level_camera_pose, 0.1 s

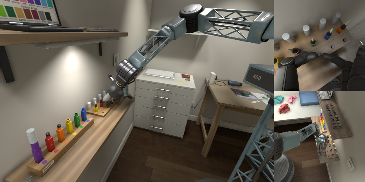R -122 415 756, -33 84 44, 74 -7 67, 14, tips 0 -20 158, 30 123 159, 0 17 160, -30 124 157. Base. Camera 443, 3 41 91, 100 -7 0
R469604439467584544574493567014t500500500i500500500m500500500r500500500 B500500500

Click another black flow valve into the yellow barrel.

R469605440467584544573493568014i500502498
